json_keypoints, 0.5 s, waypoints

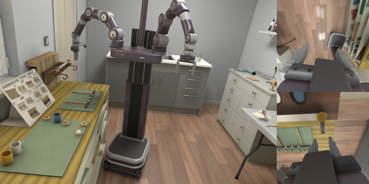R -29 -619 277, 0 0 -100, -92 -39 0, 38. L 337 414 405, 0 0 -100, 0 -100 0, 94. Base. Camera 1672 399 739, -91 -20 -37, -25 96 10
{"right": {"points": [-29.7, -618.8, 397.2, -2.7, -607.8, 277.2, -56.3, -630.7, 277.2]}, "left": {"points": [337.2, 413.9, 525.0, 337.2, 357.2, 404.9, 337.2, 471.2, 405.2]}, "base": [0.0, 0.0, 0.000]}

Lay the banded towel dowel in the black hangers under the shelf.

{"right": {"points": [-40.7, -569.5, 372.8, -12.4, -576.4, 252.8, -69.0, -563.0, 252.8]}, "left": {"points": [337.2, 414.1, 524.9, 337.2, 357.4, 404.8, 337.2, 471.4, 405.1]}, "base": [0.1, 0.0, 0.000]}
